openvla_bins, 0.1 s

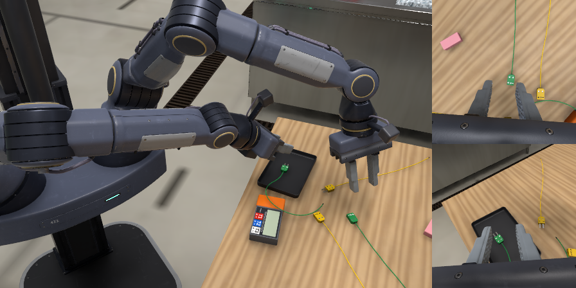R 148 -1 962, 67 15 73, 58 52 -63, 34. L 306 79 875, 22 88 42, -94 30 -14, 33. Camera 726, 0 -78 -63

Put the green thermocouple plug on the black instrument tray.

done
